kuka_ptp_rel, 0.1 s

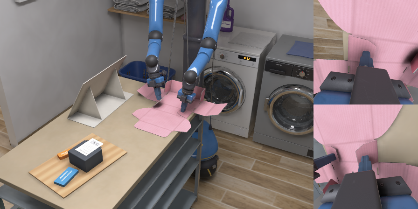R joints -20 21 72 12 -77 24, 574 9 55, 20 29 -94, -7 -95 -30, 0. L joints -1 28 56 9 -84 -8, 594 173 21, 1 -16 -99, -13 -98 16, 0. Torso joints 826. Base. Camera 2319 762 1169, -78 -34 -52, -40 92 -1

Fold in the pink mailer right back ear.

R: PTP_REL {A1 -0.49, A2 1.10, A3 -3.08, A4 0.15, A5 1.41, A6 0.19}
L: PTP_REL {A1 0.26, A2 -0.46, A3 1.23, A4 0.52, A5 -0.51, A6 -0.30}
L: GRIP(0.1)
